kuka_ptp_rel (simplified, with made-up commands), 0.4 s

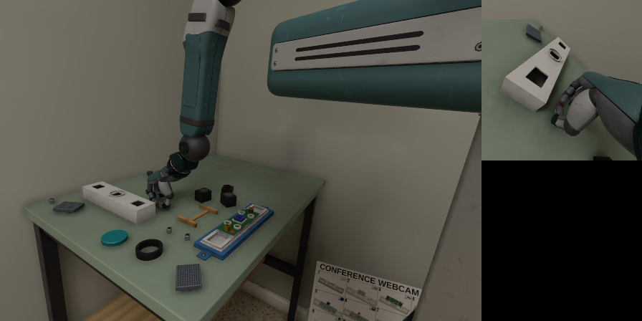R joints -21 79 96 -34 1, 551 208 799, 4 3 -100, 94 34 5, 3, tips 18 33 106, 18 58 108, 6 44 66. Torso joints 837. Base. Camera -107 387 1133, 79 -55 -26, -55 -83 8

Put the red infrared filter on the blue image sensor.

PTP_REL {A1 -0.80, A2 0.01, A3 0.01, A4 -0.96, A5 -13.95}
GRIP(0.1)
